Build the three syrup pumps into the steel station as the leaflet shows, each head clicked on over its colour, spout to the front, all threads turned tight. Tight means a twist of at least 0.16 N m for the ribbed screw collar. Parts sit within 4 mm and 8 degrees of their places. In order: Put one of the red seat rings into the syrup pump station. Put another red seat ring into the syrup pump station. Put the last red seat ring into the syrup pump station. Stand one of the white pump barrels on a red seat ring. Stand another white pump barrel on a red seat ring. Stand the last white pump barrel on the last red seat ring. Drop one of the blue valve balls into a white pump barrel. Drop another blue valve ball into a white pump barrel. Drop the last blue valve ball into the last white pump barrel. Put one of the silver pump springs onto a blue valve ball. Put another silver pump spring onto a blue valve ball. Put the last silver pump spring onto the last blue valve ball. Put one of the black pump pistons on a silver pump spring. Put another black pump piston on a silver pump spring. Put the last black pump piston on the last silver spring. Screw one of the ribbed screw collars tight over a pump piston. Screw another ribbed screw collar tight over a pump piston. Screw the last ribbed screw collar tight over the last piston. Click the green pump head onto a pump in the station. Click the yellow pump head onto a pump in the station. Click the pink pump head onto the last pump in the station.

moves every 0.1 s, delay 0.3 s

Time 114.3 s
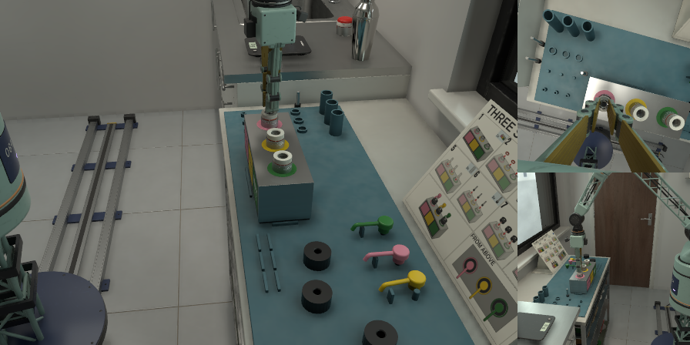C535 R507632514501600501524501403020e438451500

R497506500
R497497500
R497486500
R498479500
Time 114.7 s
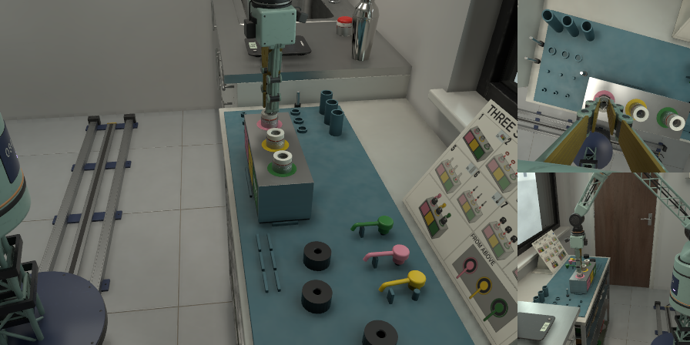C535 R507632514501600501523501403019e438452500

R499480500
R500490500
hold
hold
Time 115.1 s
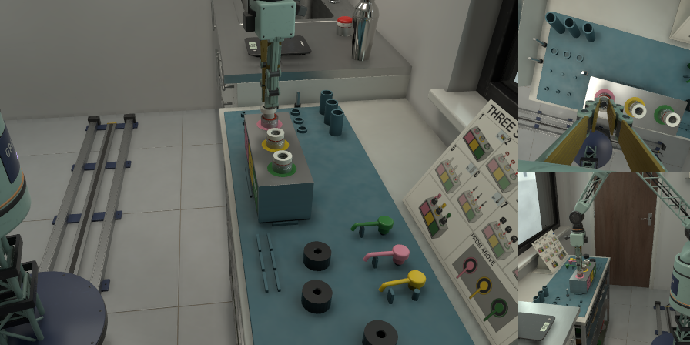C535 R506625514501600501524501403019e434447499

hold
hold
hold
R501505500499500507500
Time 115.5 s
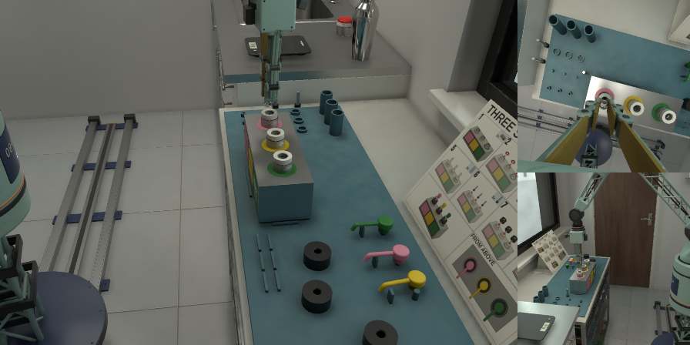C535 R506624514500600501524501403019e433447499

R501510500498500513500
R502517500498500512500
R500518499
R499516499
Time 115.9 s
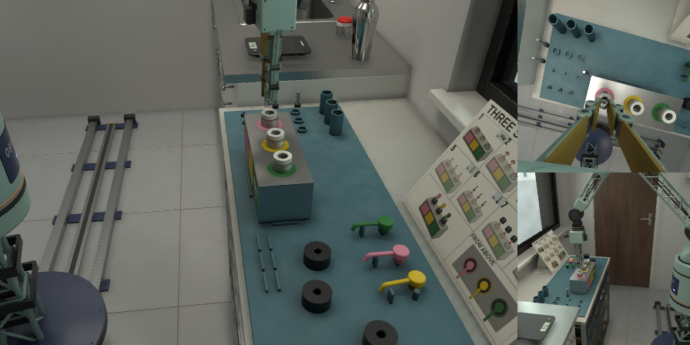C535 R506625514494600500523501403019e438452500

R499516500500500499500
R499516500
R498509500
hold
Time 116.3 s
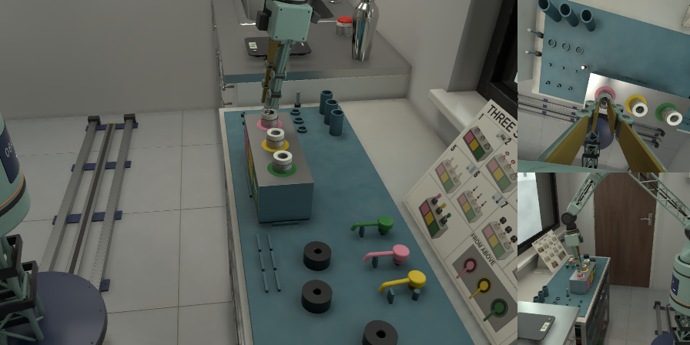C535 R507630513487599499523502403019e443457500

hold
R497496500
R497487500
R498481500
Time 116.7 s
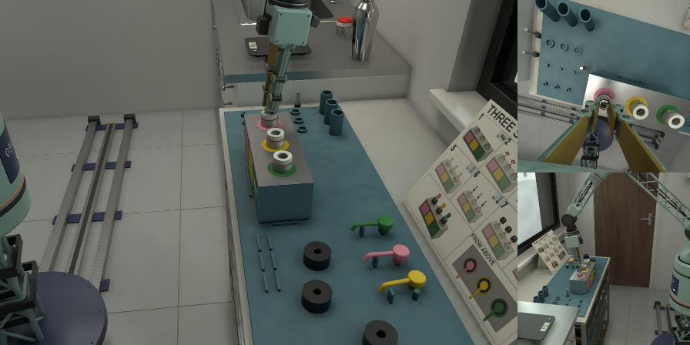C535 R507631514487599499524502403019e443457501

R500482500
R501490500
hold
hold
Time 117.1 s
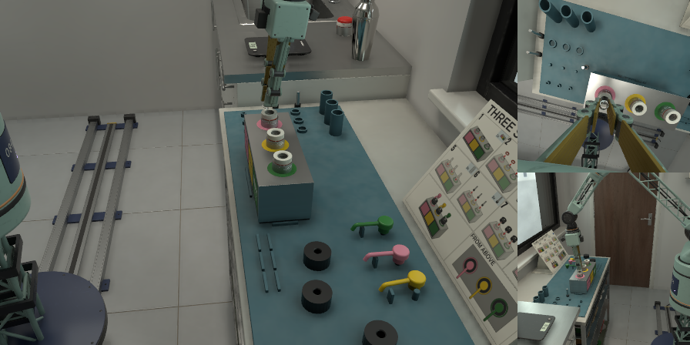C535 R506626514487599499523502403019e439453500

hold
hold
R500500499506495500500
R499500498512489499500
